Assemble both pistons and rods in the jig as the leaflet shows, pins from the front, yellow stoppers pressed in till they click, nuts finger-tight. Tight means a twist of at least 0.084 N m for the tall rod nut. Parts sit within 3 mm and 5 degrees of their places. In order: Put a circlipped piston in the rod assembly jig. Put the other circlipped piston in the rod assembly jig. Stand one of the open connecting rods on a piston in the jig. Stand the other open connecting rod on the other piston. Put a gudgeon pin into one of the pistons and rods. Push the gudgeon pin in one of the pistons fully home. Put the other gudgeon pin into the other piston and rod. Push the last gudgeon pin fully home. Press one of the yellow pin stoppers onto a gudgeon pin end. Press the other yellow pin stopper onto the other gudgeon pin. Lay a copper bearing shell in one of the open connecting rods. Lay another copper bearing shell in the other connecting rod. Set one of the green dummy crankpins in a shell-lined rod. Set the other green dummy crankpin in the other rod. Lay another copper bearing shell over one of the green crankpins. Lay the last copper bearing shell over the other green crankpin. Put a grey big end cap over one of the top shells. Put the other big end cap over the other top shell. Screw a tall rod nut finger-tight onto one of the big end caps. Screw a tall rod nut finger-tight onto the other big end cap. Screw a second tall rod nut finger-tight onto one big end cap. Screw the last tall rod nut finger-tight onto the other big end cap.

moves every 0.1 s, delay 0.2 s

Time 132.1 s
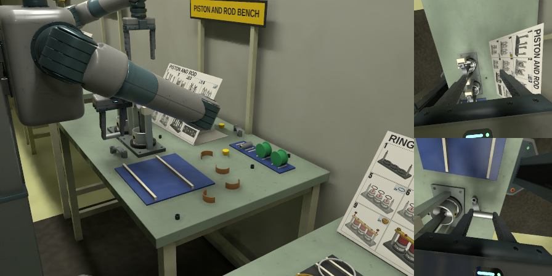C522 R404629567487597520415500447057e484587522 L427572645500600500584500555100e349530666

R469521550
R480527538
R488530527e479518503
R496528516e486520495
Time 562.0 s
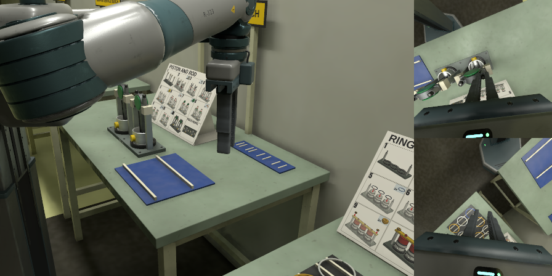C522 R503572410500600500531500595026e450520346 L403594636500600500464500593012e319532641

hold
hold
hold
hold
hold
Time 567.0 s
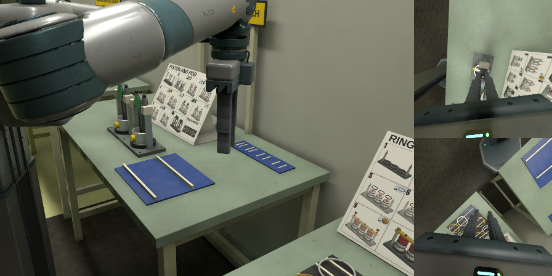C522 R503572410500600500531500595026e449520346 L403594636500600500562500578012e319520640

L499499500500550500500e502508502
L499499500500566500500
L499499500500573500500e502508502
L499500500500575500500
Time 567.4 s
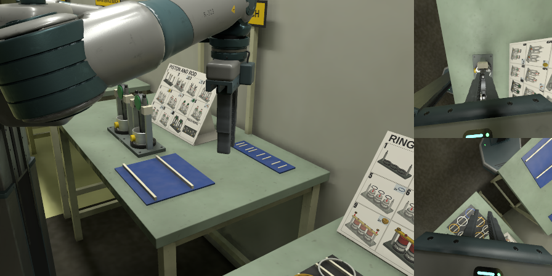C522 R503572410500600500531500595026e449520346 L403594636500600500588500548012e319521640

L499499499500576500500e502508502
L499499499500576500500
L499499499500577500500e500509502
L499500500500577499500
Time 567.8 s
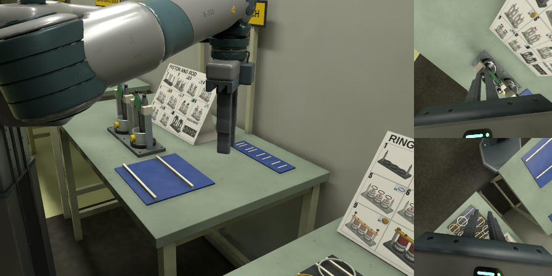C522 R503572410500600500531500595026e449520346 L404594636500600500596500471012e319523641

L499500500500577499500e499508500
L499499499500576499500e498507500
L499499499500576499500e501509501
L499499499500576500500
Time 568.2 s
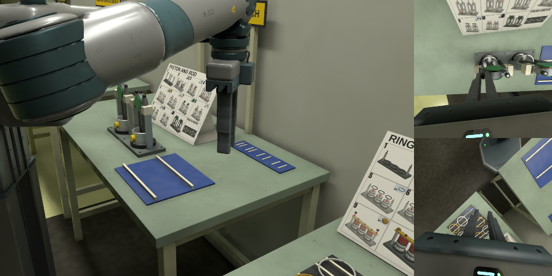C522 R503572410500600500531500595026e449520346 L403595636500600500545500411012e319525641

L499499500500577500500e502506502
L499499500500577500500
L499499500500577499500e500509500
L498499500500576499500
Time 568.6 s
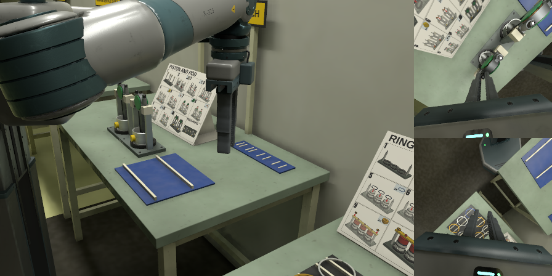C522 R503572410500600500531500595026e449519346 L404595636500600500467499406012e319527641

L498499500500576499500e498508499
L498499500500576499500
L499499500500577499500e502509501
L499499500500577500500
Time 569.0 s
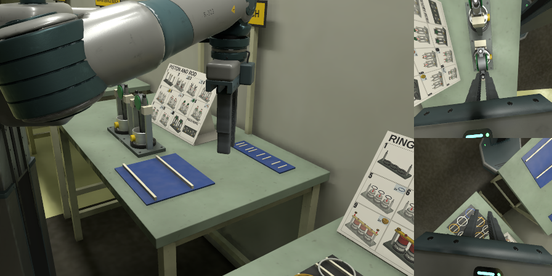C522 R503572410500600500531500595026e449520346 L403595636500600500414500450012e319528641

L499499500500568499500e502508501
Re501504500 L499499500500548499500
Le499504499
hold
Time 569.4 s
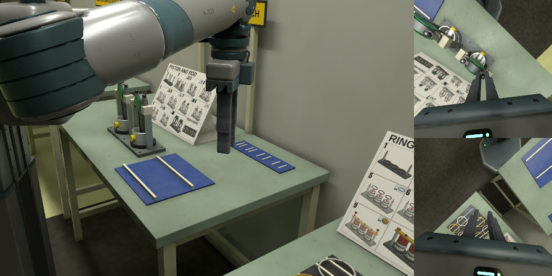C522 R503572410500600500531500595026e449519346 L403595636500600500404500530012e319531641

hold
hold
hold
hold
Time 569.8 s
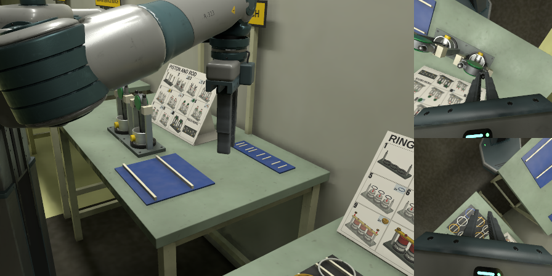C522 R503572410500600500531500595026e450521346 L403595636500600500408500539012e319531641

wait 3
L499499500500509500500
L499499500500517500500
L499499500500525500500
Re501500500 L499499500500528500500e501503501
Re500497500 L499499500500529499500
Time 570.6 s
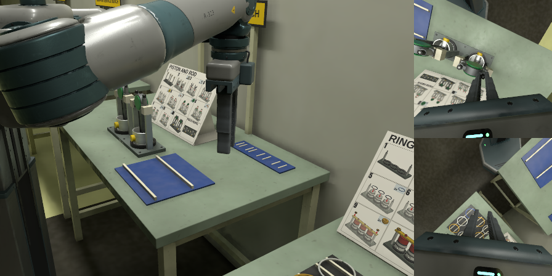C522 R503572410500600500531500595026e450521346 L403595636500600500412500547012e319531641

L499499500500529499500
L499499500500524500500
R499499500 L499499500500494500500
hold
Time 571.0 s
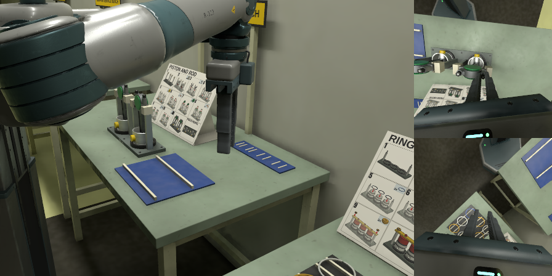C522 R503572410500600500531500595026e450520346 L403595636500600500432500573012e319532641

hold
hold
hold
hold
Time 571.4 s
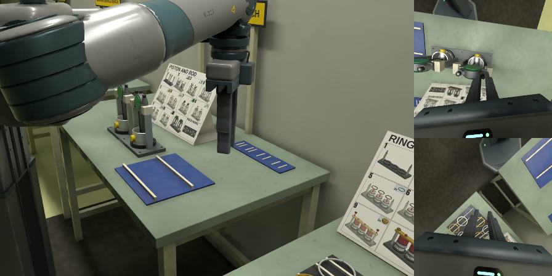C522 R503572410500600500531500595026e450520346 L403595636500600499424500565012e319531641

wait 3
L499499500500507500500e501504501
L499499500500514500500
L499499500500520500500
L499499500500523500500
